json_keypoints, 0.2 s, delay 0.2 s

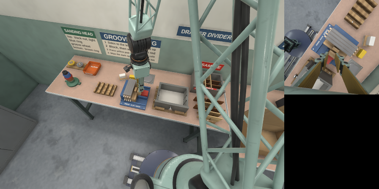R 492 348 115, 0 0 -100, 88 48 0, 30. Camera 48 227 760, 51 12 -85, 23 -97 0
{"arm": {"points": [492.3, 347.8, 234.8, 470.5, 335.8, 114.8, 514.0, 359.8, 114.7]}}

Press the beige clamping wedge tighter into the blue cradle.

{"arm": {"points": [480.1, 347.7, 306.8, 447.7, 329.7, 186.9, 512.5, 365.5, 186.8]}}
